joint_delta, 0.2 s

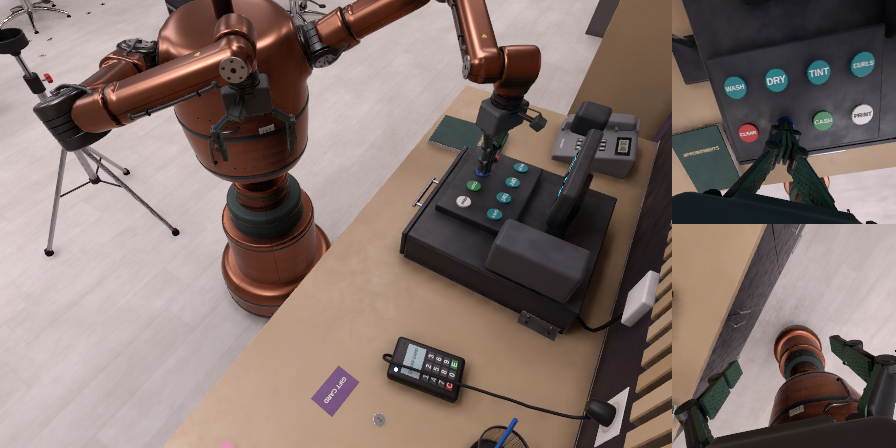R joints 104 35 -57 95 -76 107 -95, 430 36 218, 0 0 -100, 0 -100 0, 138. L joints -27 126 26 94 122 -78 31, 504 578 138, 0 0 -100, 34 -94 0, 0. Torso joints 339. Camera 1209 75 850, -64 11 -76, 20 98 -2

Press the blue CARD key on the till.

R505552483548529479501500 L534491509506493467516540
